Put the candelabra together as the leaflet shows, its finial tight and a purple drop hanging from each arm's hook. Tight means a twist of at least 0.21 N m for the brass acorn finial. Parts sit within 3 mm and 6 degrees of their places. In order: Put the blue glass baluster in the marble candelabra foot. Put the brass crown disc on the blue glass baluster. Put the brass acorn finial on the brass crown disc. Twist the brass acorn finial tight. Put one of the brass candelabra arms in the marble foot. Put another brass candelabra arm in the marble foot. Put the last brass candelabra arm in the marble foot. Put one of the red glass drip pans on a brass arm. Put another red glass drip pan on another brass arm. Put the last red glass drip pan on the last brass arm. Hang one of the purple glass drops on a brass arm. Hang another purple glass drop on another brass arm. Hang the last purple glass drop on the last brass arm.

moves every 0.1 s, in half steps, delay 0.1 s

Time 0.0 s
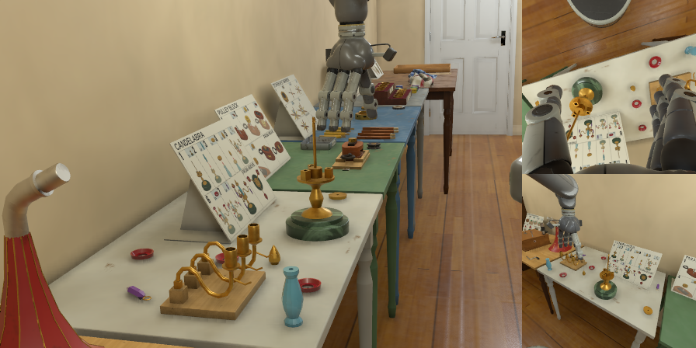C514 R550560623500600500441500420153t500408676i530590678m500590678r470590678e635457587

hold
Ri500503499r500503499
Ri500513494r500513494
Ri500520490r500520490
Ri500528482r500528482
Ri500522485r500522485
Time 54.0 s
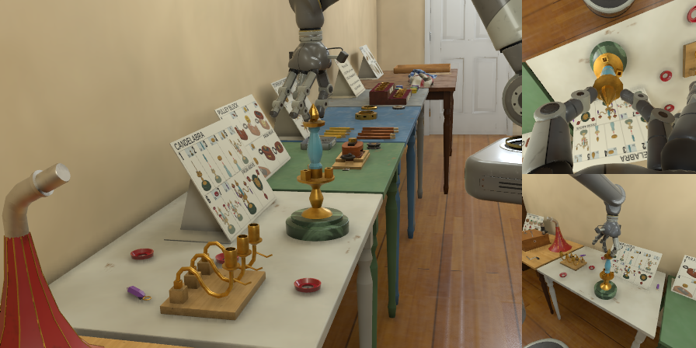C514 R530564671500600500454500411036t500470676i530625657m500528678r470624657e608464618

R500500500500426500500t500505500m500494500
R500500500500466500500t500505500m500494500
Rt500501500m500494500
Rt500501500m500498499
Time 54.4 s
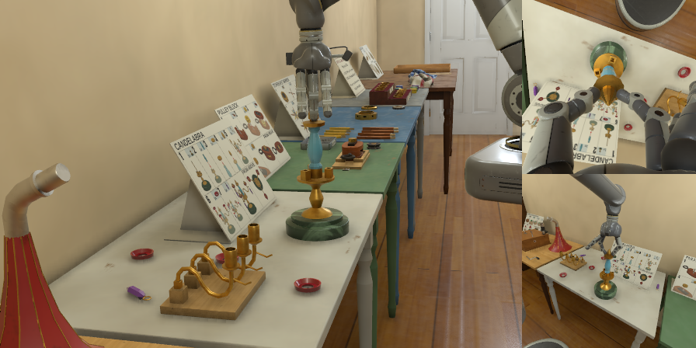C514 R531564671500600500496500400025t500474676i530625657m500522679r470624657e609464620

Rt500505498i500497503m500492497r500499501
Rt500510496i500493506m500486494r500495504
Rt500513496i500493506m500482493r500491508
Rt500512496i500492506
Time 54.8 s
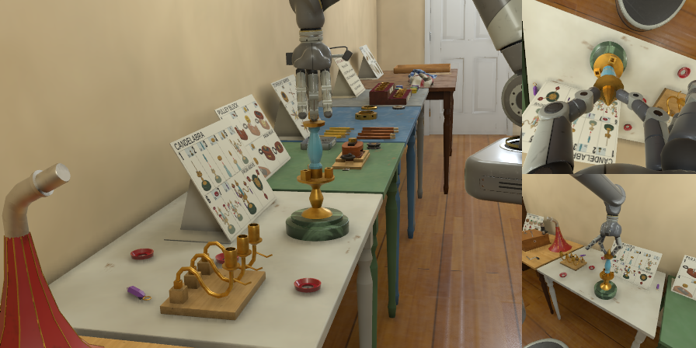C514 R531564671500600500495500400023t500474676i530622659m500521678r470623659e609464620

Ri500492506r500492506
R500498500500522500500i500492506r500492506
R500498500500564500500i500492505r500492506
R498498501500590500500i500492505r500492505
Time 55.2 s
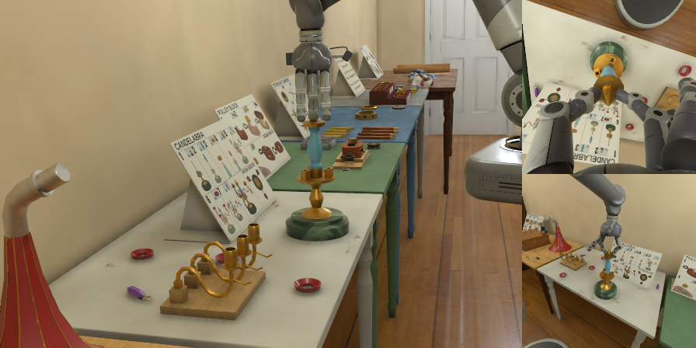C514 R531564671500600500481500402022t500475675i530612667m500521678r470612668e609464619

R497498499500598500500i500492505r500496502
R498498501500598500500i500492505r500499500
R498500501500598500500i500492505r500497502
R498500501500598500500i500494503r500494503
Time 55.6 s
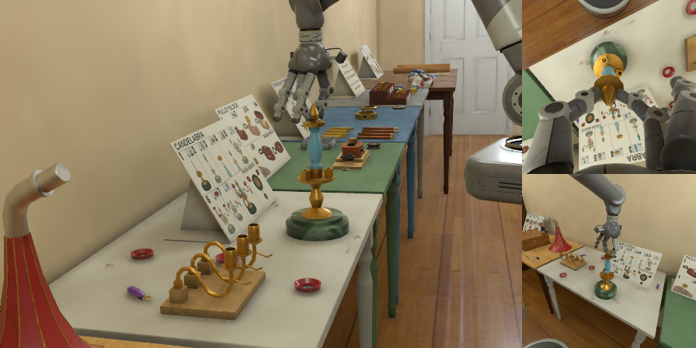C514 R530564671500600500419500441022t500475675i530602673m500520678r470606671e607464617

R498498501500598500500
R499498503500598500500
R499500503500598500500i500498501r500496502
R501498502500598500500
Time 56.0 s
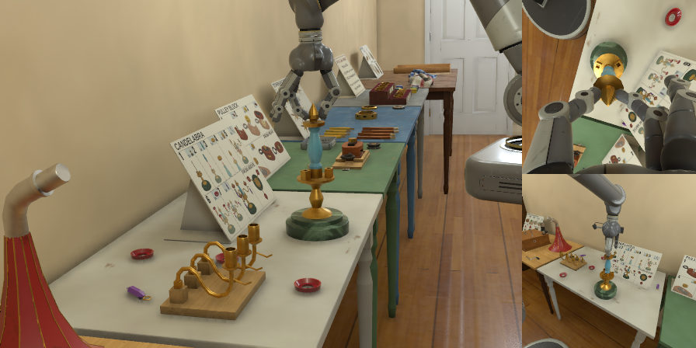C514 R530564672500600500401500514022t500475675i530597675m500520678r470600674e605464614

R501498502500598500500i500497501r500496502
R501500502500598500500
R501498502500598500500e486502483
R501498502500598500500
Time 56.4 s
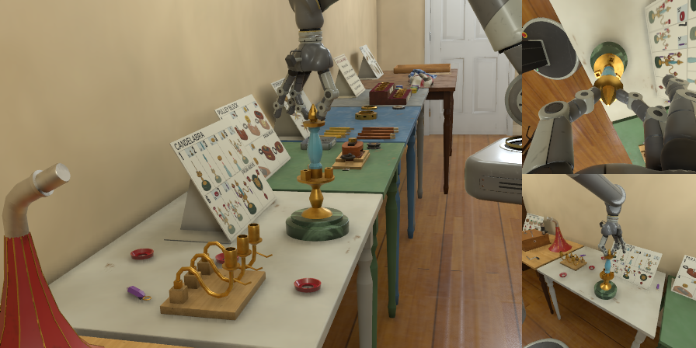C514 R530564672500600500431500572022t500475675i530595676m500520678r470596676e603464613

R501498502502598499500
R501498502500600500500
R503500501500602500500
R503500501500602500500
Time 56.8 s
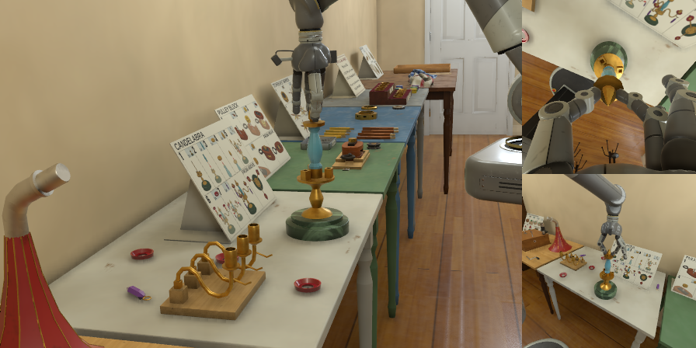C514 R531564672500600500501500600022t500475676i530594676m500520678r470596676e601465609

R503498501500602500500
R503498501500602500500
R502500499500602500500
R502500499500604500500
